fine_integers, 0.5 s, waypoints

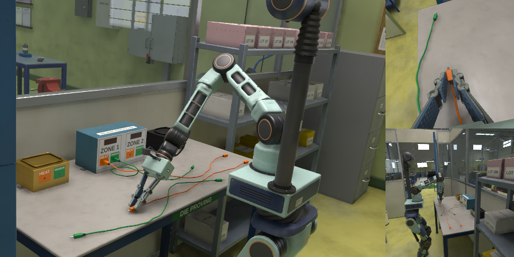R 367 314 847, -1 67 -74, 100 2 0, 13. Base. Camera -567 1318 1515, 56 -78 -27, -79 -61 11
36660,31393,84745,-17700,-18069,-6871,1335,0,0,0

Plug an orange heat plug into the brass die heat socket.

39830,33832,89745,-20590,-15569,-8013,0,-42,-8,-1
